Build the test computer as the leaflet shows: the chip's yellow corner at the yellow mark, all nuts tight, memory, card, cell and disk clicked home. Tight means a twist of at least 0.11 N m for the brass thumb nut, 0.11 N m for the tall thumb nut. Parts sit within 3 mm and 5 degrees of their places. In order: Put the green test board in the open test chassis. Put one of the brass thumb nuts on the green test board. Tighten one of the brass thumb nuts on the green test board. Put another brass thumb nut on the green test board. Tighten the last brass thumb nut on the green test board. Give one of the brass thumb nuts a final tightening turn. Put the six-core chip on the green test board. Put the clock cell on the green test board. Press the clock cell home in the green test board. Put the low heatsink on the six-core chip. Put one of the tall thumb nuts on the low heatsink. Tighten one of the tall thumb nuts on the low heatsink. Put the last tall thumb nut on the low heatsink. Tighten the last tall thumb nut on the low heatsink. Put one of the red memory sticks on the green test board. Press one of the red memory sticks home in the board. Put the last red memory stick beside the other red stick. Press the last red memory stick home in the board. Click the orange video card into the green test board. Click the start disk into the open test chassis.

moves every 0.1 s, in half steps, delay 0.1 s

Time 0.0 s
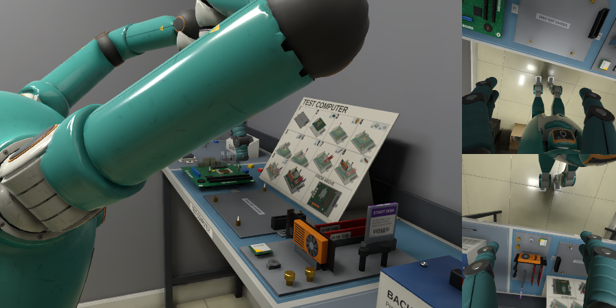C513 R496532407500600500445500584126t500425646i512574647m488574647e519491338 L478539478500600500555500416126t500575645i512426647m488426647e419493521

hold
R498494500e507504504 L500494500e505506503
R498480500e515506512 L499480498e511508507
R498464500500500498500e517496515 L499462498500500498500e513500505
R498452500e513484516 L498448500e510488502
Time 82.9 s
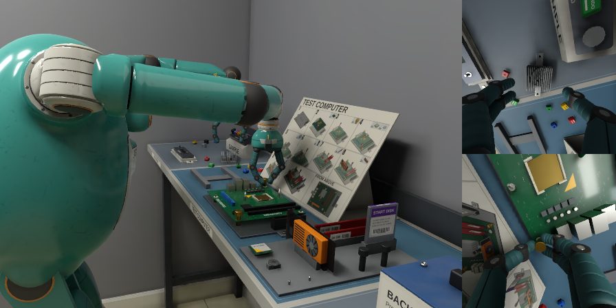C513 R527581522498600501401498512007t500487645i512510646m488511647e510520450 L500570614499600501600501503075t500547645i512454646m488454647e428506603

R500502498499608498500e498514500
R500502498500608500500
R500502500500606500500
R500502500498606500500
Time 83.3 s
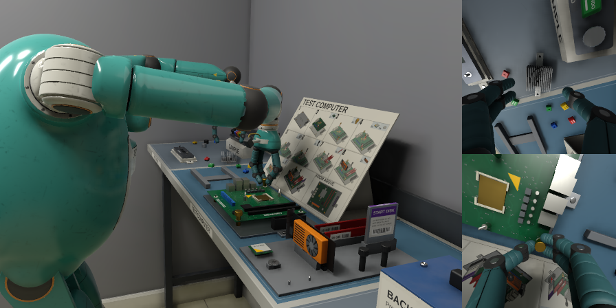C513 R527581522498600501441498580007t500487645i512510646m488511647e510522449 L500570614499600501600501503075t500547645i512454646m488454647e428506603

R500502500500600498500
R500502500500562498500
R500502500500522500500
hold
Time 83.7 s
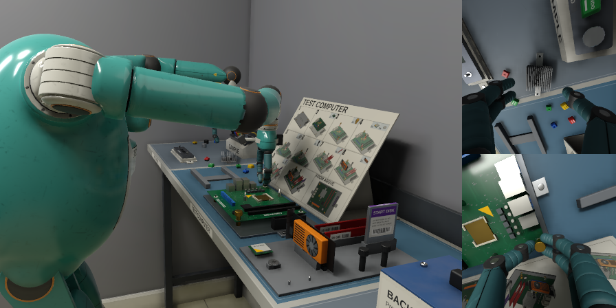C513 R526581522499600501494499600007t500487645i512510646m488511647e509524449 L500570614499600501600501503075t500547645i512454646m488454647e428506603

hold
R500502500500494500500t500510496i500493497m500492497
R502502500500488500500t500503499i500498499m500497499
R502502500500474500500t500499500i500501500m500501500
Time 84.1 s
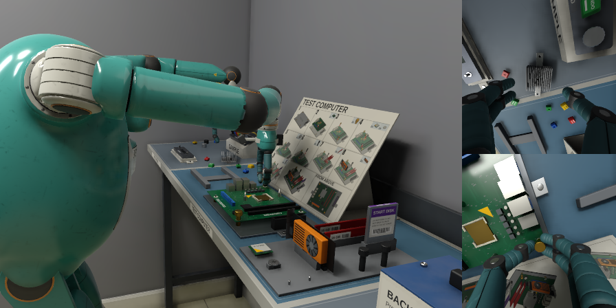C513 R526581522498600501493499600007t500486645i512510646m488511647e509524449 L500570614499600501600501503075t500547645i512454646m488454647e428506603

R502502499498456500500t500498500i500502500m500502500
R502502499500428500500t500497500i500503500m500504500
R502502500500406502500t500496500i500504500m500505500
R502500500500396500500t500496500i500506500m500507500
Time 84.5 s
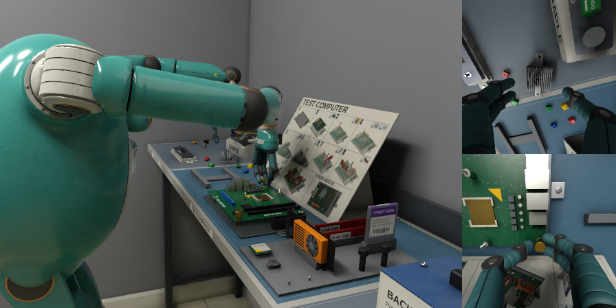C513 R527582522498600500453499588013t500483646i512514646m488514647e510523449 L500570614499600501600501503075t500547645i512454646m488454647e428506603

R501498502500394500500t500498500
R501498502500394500500i500503500m500503500
R501500502500394502500
R502502500500394502500
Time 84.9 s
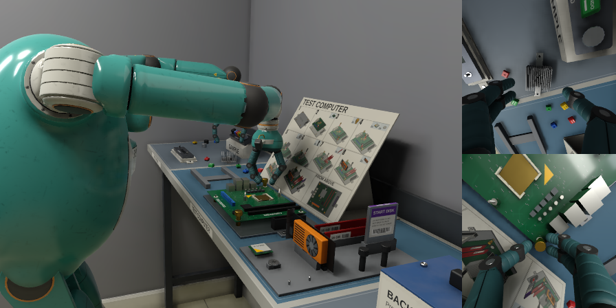C513 R527582522499600500404499527021t500480646i512519646m488519647e510521450 L500570614499600501600501503075t500547645i512454646m488454647e428506603

R500500502502396500500
R500500502502394500500m500499500
R500500502500394500500
R498500501500396500500
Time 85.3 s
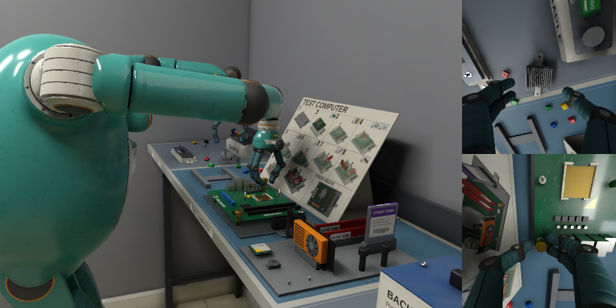C513 R527582523498600500414499449021t500480646i512519646m488519647e510520450 L500570614499600501600501503075t500547645i512454646m488454647e428506603

R498500501500396500500
R498500501500394500500
R498500501500394502500
R498500500500396502500
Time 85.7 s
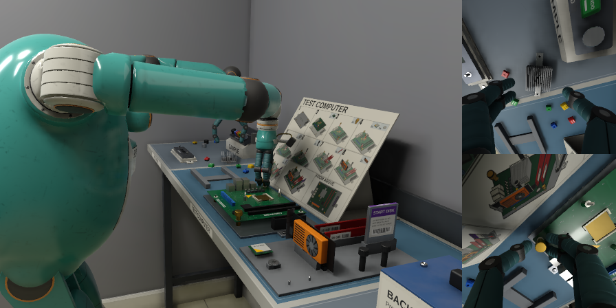C513 R526582523499600500477500403021t500480646i512519646m488518647e510518450 L500570614499600501600501503075t500547645i512454646m488454647e428506603

R498500500500396500500
R498500500500396500500
R498500500500394502500
R499500498500394502500
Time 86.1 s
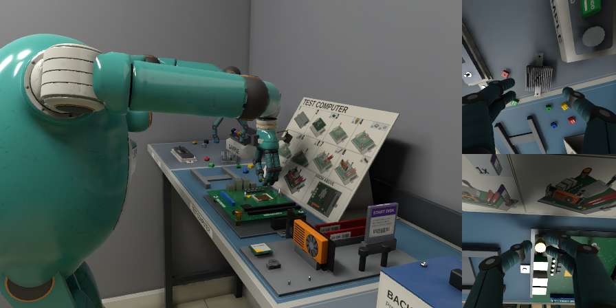C513 R526582523499600500553501415021t500480646i512519646m488518647e510517450 L500570614499600501600501503075t500547645i512454646m488454647e428506603

R500500498502394500500
R500500498502394500500e501506496
R499500498500394500500
R499500498500394500500
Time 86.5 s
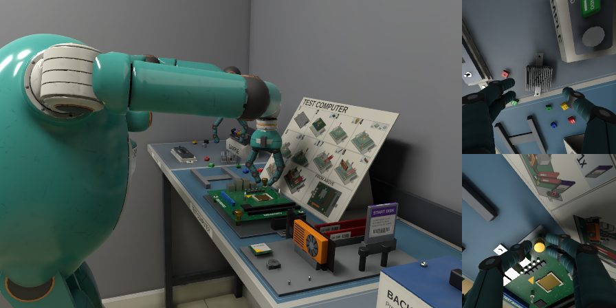C513 R526582523499600500599501490021t500480646i512519646m488518647e510517449 L500570614499600501600501503075t500547645i512454646m488454647e428506603

R500500498500394502500
R502500499500394502500
R502500499500394500500
R500500498500394500500
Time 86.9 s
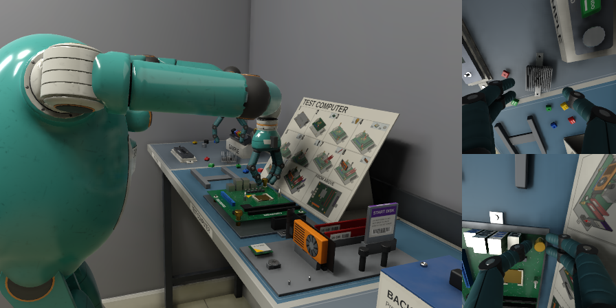C513 R526582522498600500582501557021t500480646i512519646m488518647e510517449 L500570614499600501600501503075t500547645i512454646m488454647e428506603

R500500500500402500500
R502500500500440500500
hold
hold
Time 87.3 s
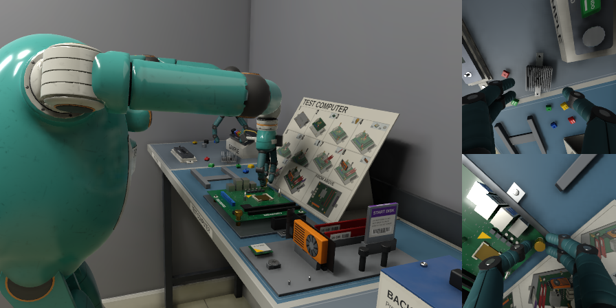C513 R526582522499600500538500592021t500480646i512519646m488518647e510516449 L500570614499600501600501503075t500547645i512454646m488454647e428506603

hold
Rt500505500i500496500m500495500
hold
Rt500505500i500496500m500494500
Rt500505500i500495500m500494500
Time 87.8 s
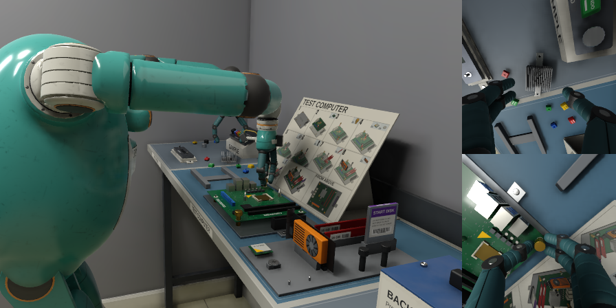C513 R526582522499600500539500592014t500484646i512516646m488514647e510516449 L500570614499600501600501503075t500547645i512454646m488454647e428506603

Rt500501500m500494500
Ri500495500m500494499
Rt500506497i500497498m500497498
Rt500512495i500494497m500494497
Rt500516493i500492496m500492496
Rt500514494
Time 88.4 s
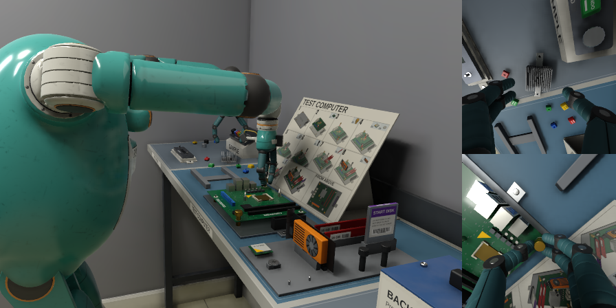C513 R526582522499600500539500592008t500486645i512513646m488510646e510516449 L500570614499600501600501503075t500547645i512454646m488454647e428506603

R500500502500524500500i500491496
R498500501500568500500
R498500501500598500500i500491497
R499500504500608500500
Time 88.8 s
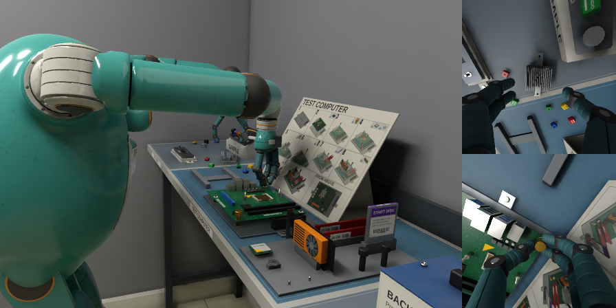C513 R526582522499600500567501574007t500487645i512513646m488509646e510516449 L500570614499600501600501503075t500547645i512454646m488454647e428506603

R499498504500608500500
R499498504500610498500
R501500504500608498500
R501500504500608498500
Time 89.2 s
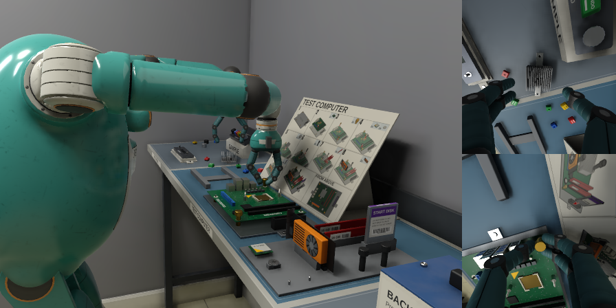C513 R526582522498600500600502500007t500487645i512513646m488509646e510517449 L500570614499600501600501503075t500547645i512454646m488454647e428506603

R503498505500610498500
R503500505500610500500
R503500503500610500500e500510502
R505498503500610498500
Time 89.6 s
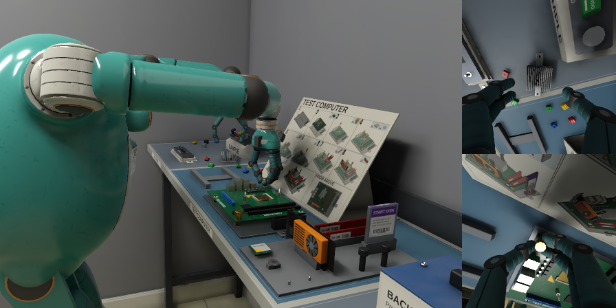C513 R526582523498600500568502427007t500487645i512513646m488510646e510517450 L500570614499600501600501503075t500547645i512454646m488454647e428506603

R506500501500610498500
R506498501500610498500
R506500500498610500500
R506500500498610500500
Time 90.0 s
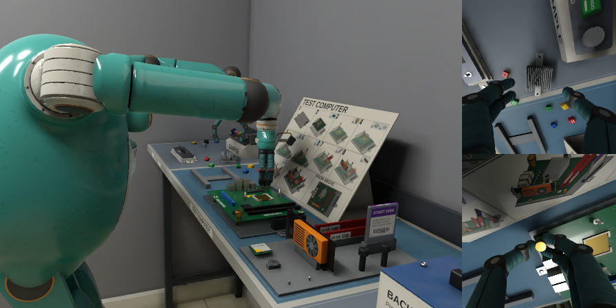C513 R526582523498600500480500402007t500487645i512513646m488510646e510519450 L500570614499600501600501503075t500547645i512454646m488454647e428506603

R504498499500610498500
R505500497500610498500
R505500497500610500500
R503498497498610500500
